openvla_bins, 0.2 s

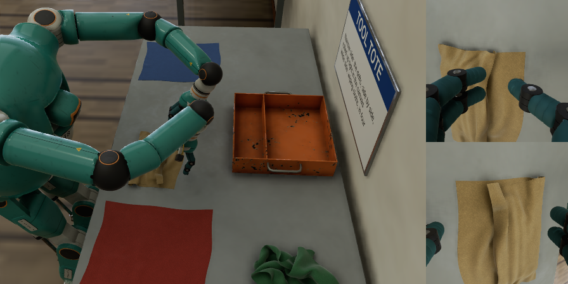R -139 66 1274, -45 62 65, -89 -34 -29, 109, tips 0 -65 147, 12 62 147, -12 62 147. L -112 -56 1407, -45 63 63, 89 35 29, 22, tips 0 20 145, 12 -19 147, -12 -19 147. Base. Camera 1022, 0 -70 -71

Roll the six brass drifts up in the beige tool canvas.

125 121 128 126 137 119 246 128 128 128 128 129 127 128 130 127 131 128 126 122 133 121 45 128 128 128 128 128 128 128 128 128 128 128 128
